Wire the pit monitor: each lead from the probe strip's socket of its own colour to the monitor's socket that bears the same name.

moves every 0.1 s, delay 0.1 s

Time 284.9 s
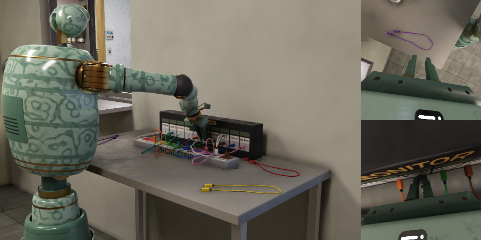C510 R533607728535586537572501430011e504535640 L377557773526595485448500414023e296523758

R500499500501500499512
hold
R499500500
hold
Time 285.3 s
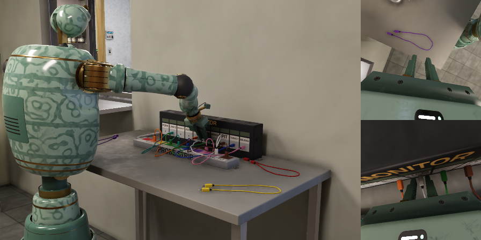C510 R533606728536585538572501430023e505535640 L377557773526595485448500414023e296523758

R500498499
R499492499
R498484498500499500500
R496473496498496500500e504481493
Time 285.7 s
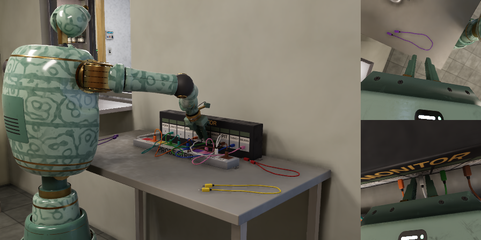C510 R533604728536585538572501430023e505534639 L377557773526595485448500414023e296523758

R494463493496493500500
R492459491494489500500
R491462489491485500500
R491468485490483500500
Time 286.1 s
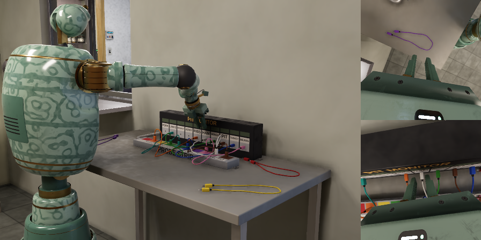C510 R529587724531588536582495443023e507523634 L377557773526595485448500414023e296522758

R493476480491483500500
R496485474491483500500
R498492469492482501500
R499498464492482501500
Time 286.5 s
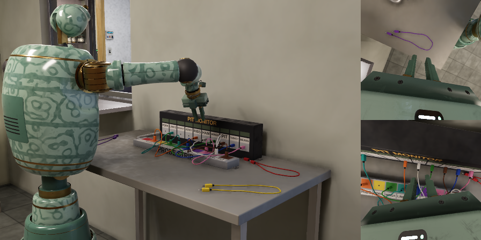C510 R527580716523592532592489463023e508519628 L377557773526595485448500414023e296522758

R500502461492482501500
R501503460493482502500
R501503460493482502500
R501504460493482502500
